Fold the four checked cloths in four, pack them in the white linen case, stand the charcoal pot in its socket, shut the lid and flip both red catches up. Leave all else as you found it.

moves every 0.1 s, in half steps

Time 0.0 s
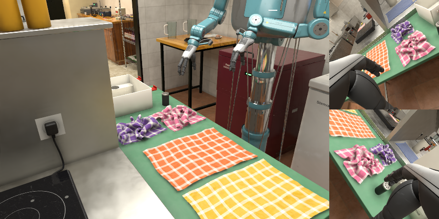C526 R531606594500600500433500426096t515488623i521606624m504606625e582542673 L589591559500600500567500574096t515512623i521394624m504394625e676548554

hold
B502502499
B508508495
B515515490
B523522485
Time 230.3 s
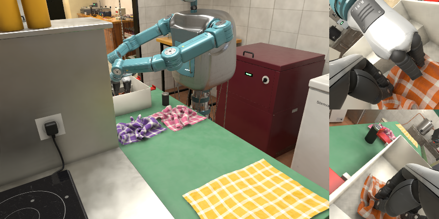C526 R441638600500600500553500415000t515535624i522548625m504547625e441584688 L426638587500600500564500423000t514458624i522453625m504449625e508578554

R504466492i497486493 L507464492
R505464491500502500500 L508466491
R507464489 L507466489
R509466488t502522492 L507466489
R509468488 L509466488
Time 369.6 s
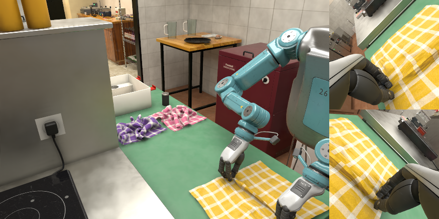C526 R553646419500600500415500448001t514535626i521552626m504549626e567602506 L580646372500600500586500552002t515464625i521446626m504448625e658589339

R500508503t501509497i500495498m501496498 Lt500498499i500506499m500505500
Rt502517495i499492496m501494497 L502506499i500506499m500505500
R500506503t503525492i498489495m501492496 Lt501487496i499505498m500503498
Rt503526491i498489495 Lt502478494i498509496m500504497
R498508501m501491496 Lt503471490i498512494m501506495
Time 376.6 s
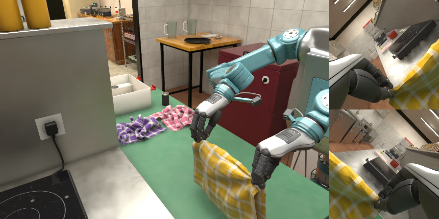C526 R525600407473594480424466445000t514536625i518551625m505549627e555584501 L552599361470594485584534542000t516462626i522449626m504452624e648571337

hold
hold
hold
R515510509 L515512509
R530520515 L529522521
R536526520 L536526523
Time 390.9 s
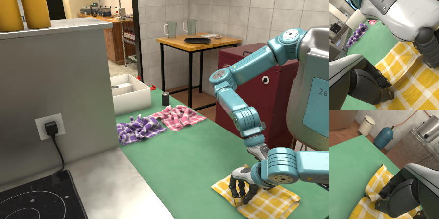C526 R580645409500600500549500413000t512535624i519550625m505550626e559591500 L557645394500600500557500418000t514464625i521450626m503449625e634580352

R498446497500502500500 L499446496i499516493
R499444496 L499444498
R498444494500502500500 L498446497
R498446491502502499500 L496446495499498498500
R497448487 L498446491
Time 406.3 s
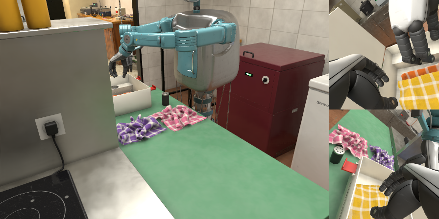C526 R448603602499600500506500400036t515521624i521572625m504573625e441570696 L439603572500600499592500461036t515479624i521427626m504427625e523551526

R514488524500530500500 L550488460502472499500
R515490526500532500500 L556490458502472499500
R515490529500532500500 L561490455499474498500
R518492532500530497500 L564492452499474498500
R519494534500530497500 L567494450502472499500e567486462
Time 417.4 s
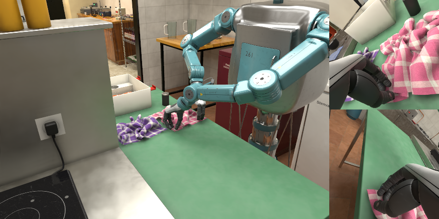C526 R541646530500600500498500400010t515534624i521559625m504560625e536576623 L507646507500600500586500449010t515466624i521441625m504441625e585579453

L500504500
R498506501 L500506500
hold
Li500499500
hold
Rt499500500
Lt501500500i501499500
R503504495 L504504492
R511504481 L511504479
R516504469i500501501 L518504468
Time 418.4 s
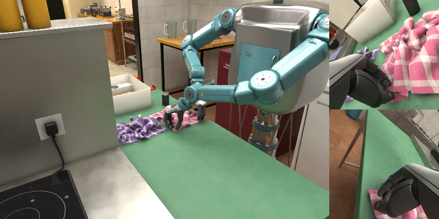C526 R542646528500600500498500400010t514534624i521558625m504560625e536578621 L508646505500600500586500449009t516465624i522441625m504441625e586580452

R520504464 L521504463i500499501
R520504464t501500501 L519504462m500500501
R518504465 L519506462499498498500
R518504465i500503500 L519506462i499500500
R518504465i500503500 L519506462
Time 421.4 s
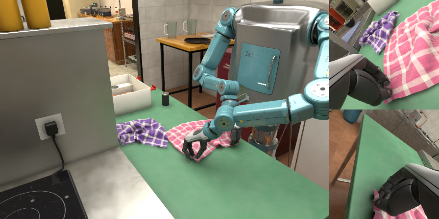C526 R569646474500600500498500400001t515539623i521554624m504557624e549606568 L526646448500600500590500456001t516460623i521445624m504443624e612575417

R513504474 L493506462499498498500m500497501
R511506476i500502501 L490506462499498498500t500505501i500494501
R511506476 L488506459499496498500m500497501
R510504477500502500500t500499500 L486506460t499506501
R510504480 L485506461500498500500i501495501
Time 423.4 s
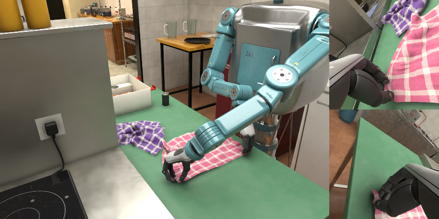C526 R577646460500600500495500400005t515537624i521555625m504557625e557605553 L508646419500600500593500464010t515465625i521440625m504440626e588570436

R500504497 L502504499
R506504488500498500500 L506504488500498500500
R511504476 L514504476500494500500
R516504469500496500500 L518506468500494500500
R517504466 L520506467500494500500
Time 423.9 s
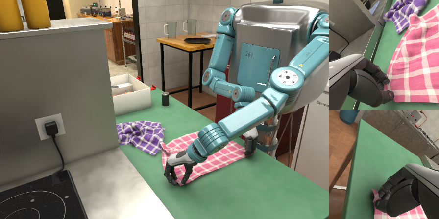C526 R579646455500600500497500400005t515537624i521555625m504557625e559604549 L510646414500600500594500466010t515465625i521440626m504440626e591571432

R515504468502496499500 L518506468499494498500i501500500
R515504468 L520506467499494498500t499501500
R518506468500496500500 L520506467502494499500i500501500
R518504468 L520506467502494499500
R516504469499498498500 L518506468499494498500
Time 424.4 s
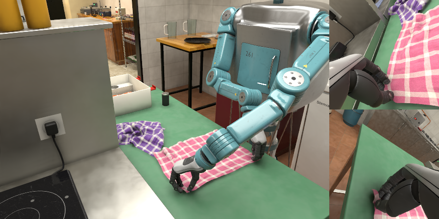C526 R584646447500600501500501400004t515537624i521555625m504557625e563601540 L514646406500600500596500472010t515465624i521441625m504440626e593571429

R515504468499496498500 L520506467499494498500
R515506468 L520506467500494500500t500502500
R499500498500500500500 L498500501500500500500
R500502500
L500502500t501500500i500499500
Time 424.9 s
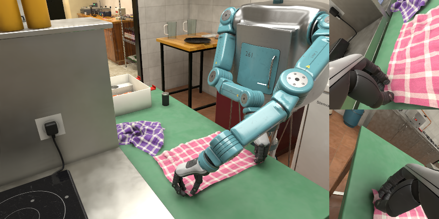C526 R585646444500600500500500400005t515537624i521555625m504557625e564600538 L516646403500600500596500474011t515467624i521441625m504440626e595571428

hold
Lt500499500
L500500500t500499500
R498488501e487496500 L500488500t500499500
R494474505500502500500e472490499 L501474502500498500500
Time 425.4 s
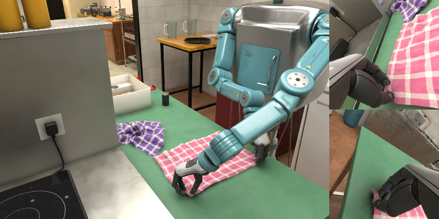C526 R585645444500600500500500400005t515537624i521556625m504557625e563600538 L516645403500600500596500474010t515466624i521441625m504440626e596571426

R489464506t500498500i500503500m500502500e460484498 L502464503500496500500
R491464507500502500500e459480497 L504462505
R494474505e472486497 L502474503500498500500
L501490502
R498500501
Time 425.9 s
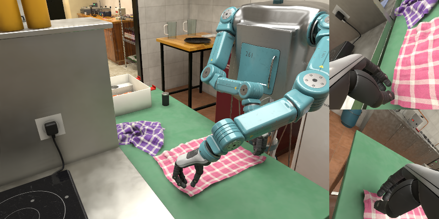C526 R583638445500600500499500400009t515535624i521559625m504559625e555597537 L516638404500600499597500476010t515466624i521440625m504440626e603570419

hold
R500500500
L500500500
hold
hold
R502500499
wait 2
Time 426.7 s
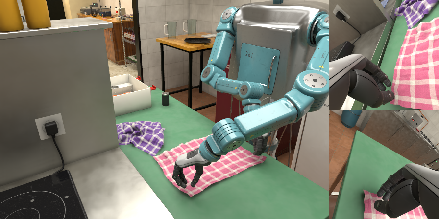C526 R583638445500600500499500400009t515535624i521559625m504559625e556597537 L516638404500600500597500476010t515466624i521440625m504440626e603570419

hold
R478494515500510500500t500494500i500506500m500506500e473492511 L508492504500492500500t500505500i500496500m500496500
R458488528500518500500t500488500i500512500m500511500e448484521 L517486509500486500500t500510500i500490500m500490500
R449484532500522500500t500484500i500516500m500515500e439478523 L522486515500482500500t500515500i500485500m500486500
R449486532502522499500m500512500e442478520 L524488517502482499500t500513500i500487500m500487500
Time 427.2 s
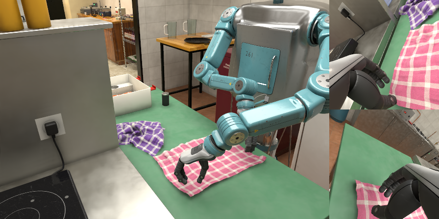C526 R575636451500600500486500401035t515522624i521572625m504572625e547594540 L520636406500600499599500486034t515477624i521428625m504429626e610569414

R450488530500522500500e456486525 L525490516502482499500
R448492528500522500500e471496528 L522490515501482502500
R450492527500522500500 L524492517501484502500
R450494527500522500500 L526494517500484500500
R450498524500522500500 L526496517500482500500
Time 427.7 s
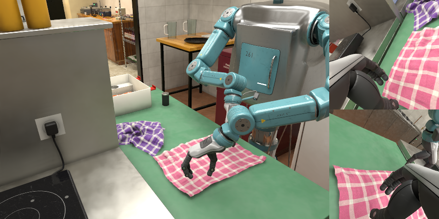C526 R561634458500600499467499406044t515518624i521576625m504577625e539593547 L526633410500600499600500501044t515483624i521423625m504423626e620567409

R449498522500522500500 L526498517502482499500
R450498524502522499500 L526498517502482499500
R451498521502522499500 L526498517500482500500
R451500521501522502500 L529500518500482500500
R451500518501522502500 L529500518502482499500
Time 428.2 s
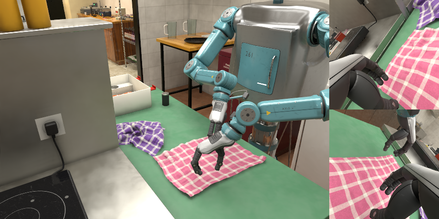C526 R548633464501600500448500414044t515518624i521576625m504577625e536593554 L534633415500600500598500518044t515483624i521423625m504423626e627569407

R450502517500524500500 L530502519502482499500
R447502517500526500500e490496513 L533504522500480500500
R442506517500526500500 L537506524500478500500
R438510516501528502500 L539508527500476500500
R440516511501528502500 L541514526500476500500
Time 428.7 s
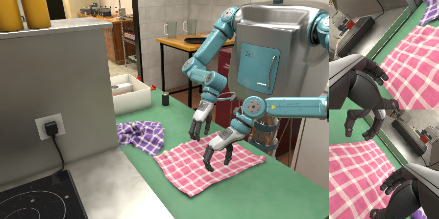C526 R533635468501600500429501429044t515518624i521576625m504577625e534593557 L543634422500600500593500537044t515483624i521423625m504423626e634572407

R446518509500528500500 L539518523500478500500e518512504
R458520508500528500500 L530522519500478500500
R469526506500526500500 L522526515502478499500
R482538504500518500500 L512538509502486499500
R493546501 L504546505
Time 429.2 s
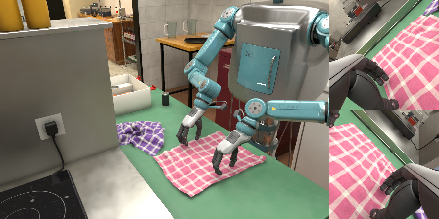C526 R524643469501600500416501446044t515518624i521576625m504577625e537595557 L549642425500600501586500552044t515483624i521423625m504423626e637577409

R500532500 L501534502
R500512500
hold
R500500500
hold
R500502500 L500502500
R500504500 L500504500
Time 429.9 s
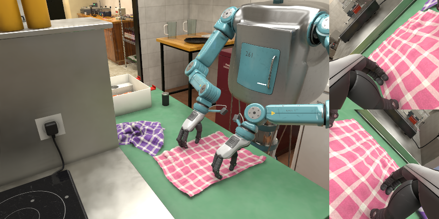C526 R524646469501600500416501446044t515518624i521576625m504577625e538596557 L549645425500600501586500552044t515483624i521423625m504423626e637578410

R500506500 L500506500
R500506500 L500506500
R500506500 L500506500
R501508502t500500501m500500501 L500506500
R501508502500500500500
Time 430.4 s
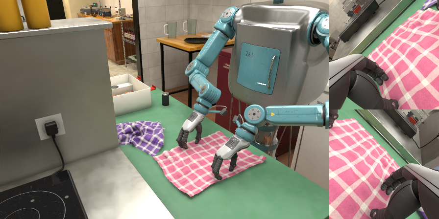C526 R524646469500600500416500446043t514518624i521576625m504576625e538596557 L549646425500600500586500552044t515483624i521423625m504424625e636579411

Rt501500501i501501501
hold
Rt501499500
hold
Rt501503500i500496500m500497501 Lt500496500i500503500m500503500
R500508500t501505500i500494499m500495500 L502506499t500494500i500505500m500505500
R501506502i500493500m500495500
Rt500505500i500494500m500495500 Lt500495500i500505500m500505500
Rt500505500i500495500m500495500 Lt500496500i500505500m500505500
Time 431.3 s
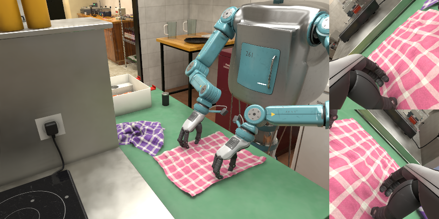C526 R524646469500600500416500445033t515522625i521569626m504570625e538596557 L549646426500600500586500552034t515478624i521429625m504429625e636579411

Ri500494500m500495500 Lt500496500i500505500
Rt500505500i500494500m500495500 Lt500495500i500505500m500504500
Rt500505500i500494500m500495500 Lt500495500i500505500m500504500
Rt500505500i500494500m500495500 Lt500495500i500505500m500504500
R498508501t500506500i500494500m500495500 Lt500495500i500505500m500504500
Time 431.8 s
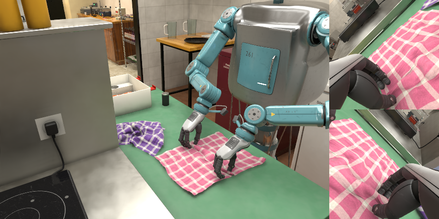C526 R524646469501600500416500445020t515527625i521561626m504562625e538596557 L549646426500600501586500552022t515473625i521436625m504436625e636579411

Rt500506500i500494500m500495500 Lt500495500i500505500m500504500
R498506501t500506500i500493500m500495500 Lt501495500i500505500m500504501
Rt500506499i500493499m500495500 Lt501494500i500505500m500504501
Rt500507500i500493499m500495500 Lt500494500i500506500m500505500
Ri500494499m500495500 Lt500494500i500506500m500505500
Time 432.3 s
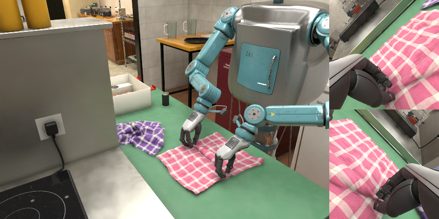C526 R524646469501600500416500445004t515534625i521551626m504555625e538596557 L549646425500600501586500552008t515466625i521444626m504442625e636579411

Rt500506500m500495500 Lt500493500i500506500m500505500
Rt501508499m500495500 Lt500493499i500507499m500505500
Rt501503499m500494500 Lt500492499i500507498m500505500
Rt501512497i499494498m500497499 Lt500496499m500506500
Rt502519494i498489496m501496497 Li499503499m500506499
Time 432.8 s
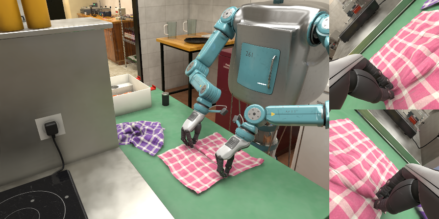C526 R524646469501600500416500445000t515536625i522549625m504549626e538596557 L549646425500600500586500552000t515463626i522450626m504448626e636579411

Rt503526491i498485494m501495496 L503506500t501488496i499506498m500503498
R498506501t503525490m501494496 Lt502480493i498511496m500504497
Lt503474490i498515493m501506496
L502506499
hold
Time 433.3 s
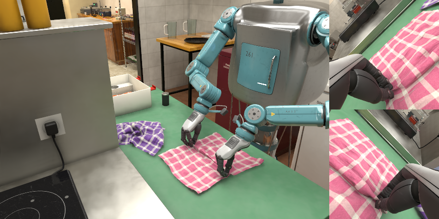C526 R524646469501600499416500445000t513538625i517549625m505549625e538596557 L549646426500600501586500552000t515462625i521449626m505449625e636579411

hold
R498508501
hold
L500508497
hold
R497506502 L502506499
hold
hold
hold
R498508501
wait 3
R498484501500500503500 L502484499498500501500
R498460501 L504460499497502502500
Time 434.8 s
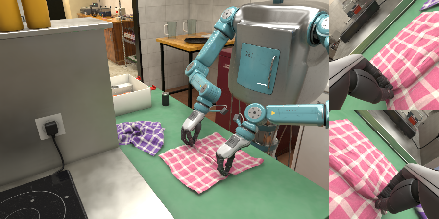C526 R524644469500600499416500445000t513537625i517549625m505549625e538596557 L549644426499600500586501551000t515462625i521449626m505450625e637579411

R497444500498500504500 L503444498
R499442498499500506500 L504442499497504502500
R499444498 L502442499
R500444497500498503500 L502444499497504502500
R502444499e482482494 L503444498
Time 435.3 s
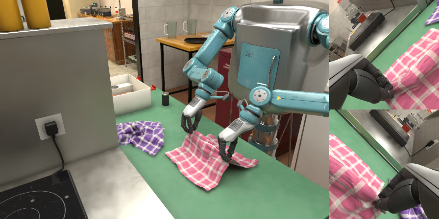C526 R524629469497600498417496445000t513537625i517549625m505549625e535593555 L550629426497600497587504549000t515462625i521449626m505450625e639573407

R503444498498498504500 L505444496498502501500
R502444496498496504500 L503444495500504503500
R503444495 L502444493500504503500e504468486
R505444493498498501500 L504444492498502501500
R505444493498498501500 L505444493498502501500
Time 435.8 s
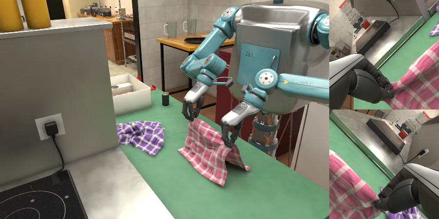C526 R525614467494600496418493443000t513537625i517549625m505549625e532589552 L551613424495600496588506547000t515462625i521449626m505450625e641566404

R505444493500496503500 L505446493500504503500
R505444493 L505444493
R504444492498498501500 L507444492498502501500
R505450491498498501500e490476480 L505448491498502501500
R503468495 L503468495
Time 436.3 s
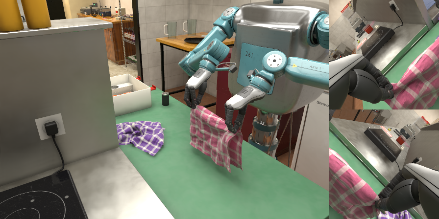C526 R526599465493600495420491441000t513537625i517549625m505549625e530583547 L552599422493600496589509544000t515462625i521449626m505450625e643560401

hold
hold
hold
hold
hold
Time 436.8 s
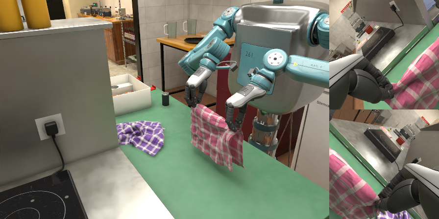C526 R526599465493600495420491441000t513537625i517549625m505549625e529582546 L552599422493600496589508544000t515462625i521449626m505450625e643559401

hold
hold
hold
hold
hold
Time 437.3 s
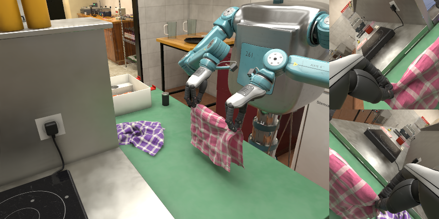C526 R526599465493600495420491441000t513537625i517549625m505549625e529582546 L552599422493600496589508544000t515462625i521449626m505450625e643559401

hold
hold
hold
hold
hold
